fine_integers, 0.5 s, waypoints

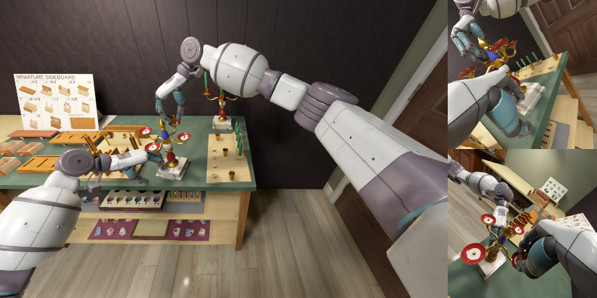R 858 -99 227, -1 0 -100, 23 97 0, 13, tips 21 42 152, 33 75 153, 9 77 154. L 770 41 43, 13 -34 -93, -30 88 -36, 61, tips 22 -17 153, 30 -99 155, 6 -99 154. Base. Head -24 40. Camera 218 -35 560, 70 -32 -64, -41 -91 0
85809,-9883,22677,-3558,-31160,0,1321,2102,4245,15217,3348,7526,15343,875,7685,15406,77002,4068,4259,-4909,29776,-5522,6120,2154,-1729,15316,2968,-9886,15488,621,-9892,15444,0,0,0,-4220,6901

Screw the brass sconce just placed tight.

85943,-9830,22568,-11767,-29093,-60,0,2381,6173,14562,3206,6813,15106,816,6595,14973,76902,4092,2622,-4962,30115,-4965,4641,2153,-1669,15319,2965,-9871,15488,663,-8955,15511,-4,1,0,-4216,6902
